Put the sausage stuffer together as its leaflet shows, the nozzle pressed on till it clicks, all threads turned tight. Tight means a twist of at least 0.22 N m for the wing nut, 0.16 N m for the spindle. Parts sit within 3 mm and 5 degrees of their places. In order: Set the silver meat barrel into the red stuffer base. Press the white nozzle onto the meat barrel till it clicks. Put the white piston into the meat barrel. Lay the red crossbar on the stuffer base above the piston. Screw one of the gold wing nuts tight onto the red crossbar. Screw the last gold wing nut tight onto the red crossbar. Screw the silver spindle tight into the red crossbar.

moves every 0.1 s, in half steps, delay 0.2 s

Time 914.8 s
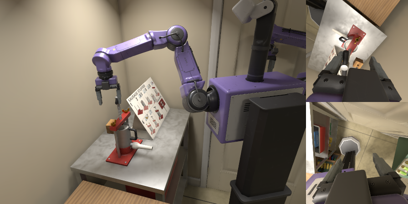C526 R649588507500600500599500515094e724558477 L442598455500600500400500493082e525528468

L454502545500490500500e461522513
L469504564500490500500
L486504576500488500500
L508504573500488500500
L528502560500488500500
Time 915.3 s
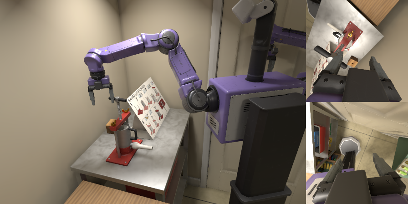C526 R649588506500600500599500515094e724558477 L433598460500600500401500485082e516531468

L546500534501488502500
L555500508501488502500
L558500479500488500500
L554502453500488500500e547488502
L547502451499468498500e538496507
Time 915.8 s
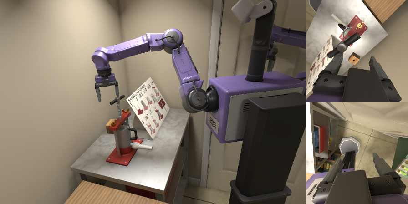C526 R649588507500600500599500515094e724558477 L440599469499600500403500477081e522532473

L539504466499434498500e531506518
L532504488500402500500e526514527
L528506505500384500500e525518531
L522506507500402500500e519516525
hold
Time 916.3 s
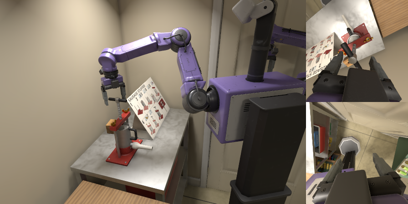C526 R649588506500600500599500515094e724558477 L448600463500600500419499441082e530531475

L506500500500474500500
L502500499
hold
hold
L500500500500500500460
